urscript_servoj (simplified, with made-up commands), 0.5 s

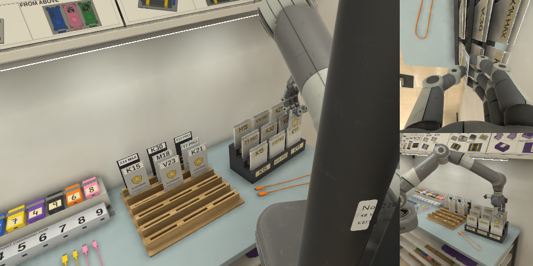R joints -16 51 -47 83 31 71 -97, 711 -122 222, 14 9 -99, 82 54 17, 0, tips 0 -12 175, 30 8 177, 0 7 178, -30 7 178. Torso joints 821. Camera -204 263 735, 85 2 -53, -5 -99 -11
servoj([-0.2777, 0.8938, -0.8186, 1.4564, 0.5349, 1.2406, -1.6912])
rq_move(255)
set_thumb([0.000, -0.012, 0.175])
set_index([0.030, 0.008, 0.177])
set_middle([0.000, 0.007, 0.178])
set_ring([-0.030, 0.007, 0.178])
set_torso([0.821])

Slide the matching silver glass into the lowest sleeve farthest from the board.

servoj([-0.2590, 0.9474, -0.7714, 1.4780, 0.6085, 1.1413, -1.6947])
rq_move(254)
set_thumb([0.000, 0.008, 0.165])
set_index([0.030, 0.000, 0.174])
set_middle([0.000, -0.006, 0.173])
set_ring([-0.030, -0.003, 0.173])
